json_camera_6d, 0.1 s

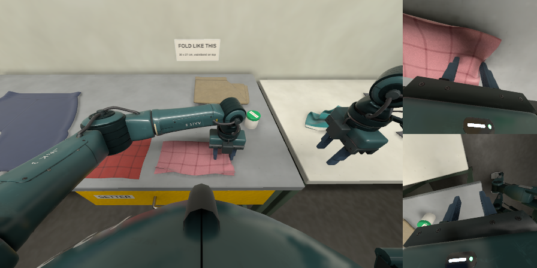R 353 53 435, 0 66 75, 0 75 -66, 44. L 81 81 570, 0 67 74, 100 4 -3, 48. Base. Head 0 48. Camera 1332, 0 -67 -74
{"right": {"position": [0.353, 0.053, 0.435], "rotation": [1.000, -0.005, 0.002, 0.005, 0.749, -0.663], "gripper": 0.044}, "left": {"position": [0.081, 0.081, 0.570], "rotation": [0.055, -0.738, 0.673, 0.998, 0.043, -0.034], "gripper": 0.048}, "base": [0.000, 0.000, 0.000], "head": [0.001, 0.839]}

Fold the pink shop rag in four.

{"right": {"position": [0.353, 0.052, 0.436], "rotation": [1.000, -0.004, 0.002, 0.005, 0.748, -0.664], "gripper": 0.044}, "left": {"position": [0.078, 0.087, 0.577], "rotation": [0.055, -0.732, 0.679, 0.998, 0.037, -0.041], "gripper": 0.039}, "base": [0.000, 0.000, 0.000], "head": [0.001, 0.839]}
